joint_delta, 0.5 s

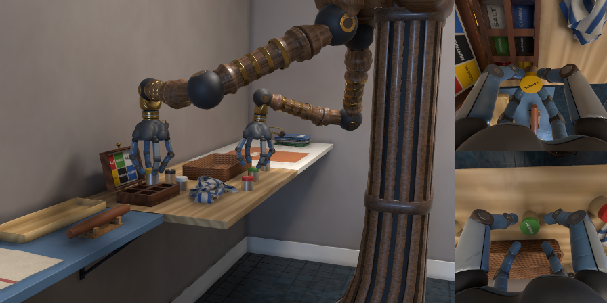R joints 87 40 -106 125 36 -102 -7, 509 -294 83, 12 0 -99, 72 69 8, 79, tips 0 -50 179, 50 0 179, 0 49 179, -49 0 179. L joints 45 64 -90 89 65 -90 88, 717 235 126, -1 0 -100, -72 -69 1, 42, tips 0 31 178, 31 0 178, 0 -31 178, -32 0 178. Torso joints 465. Base. Camera -209 1913 494, 35 -92 -16, -93 -36 1

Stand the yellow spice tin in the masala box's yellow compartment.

R501500499500500501500501t500500500i500500500m500501500r499500500 L483490496450484532474485t500493497i490500496m500511496r510500496 B500500500
